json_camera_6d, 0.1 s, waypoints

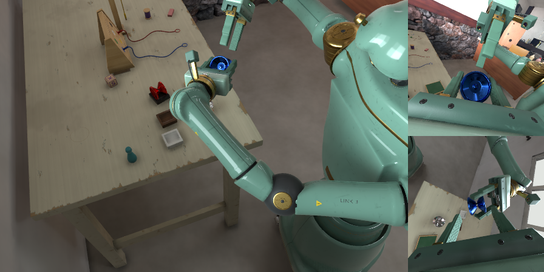R 70 -250 893, -27 94 19, -38 8 -92, 68. L 50 -198 899, 40 -61 68, 91 20 -36, 55. Camera 926, -6 -59 -80
{"right": {"position": [0.070, -0.250, 0.893], "rotation": [0.883, 0.325, -0.338, -0.380, 0.075, -0.922], "gripper": 0.068}, "left": {"position": [0.050, -0.198, 0.899], "rotation": [-0.087, -0.766, -0.636, 0.912, 0.195, -0.360], "gripper": 0.055}}

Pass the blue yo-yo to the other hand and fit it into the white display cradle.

{"right": {"position": [0.068, -0.247, 0.894], "rotation": [0.883, 0.324, -0.339, -0.383, 0.079, -0.920], "gripper": 0.068}, "left": {"position": [0.050, -0.198, 0.899], "rotation": [-0.078, -0.774, -0.628, 0.915, 0.194, -0.353], "gripper": 0.040}}
